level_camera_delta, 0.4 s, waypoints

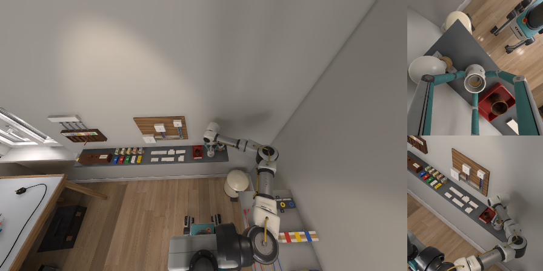R 60 1006 576, 0 100 0, -94 0 -35, 56, tips 0 -34 199, 29 17 200, -29 17 200. Base. Camera 1060, 0 81 59, 100 0 0

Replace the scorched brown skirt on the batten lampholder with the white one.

R500500500500384500499t500500500i500500500m500500500 B500500500
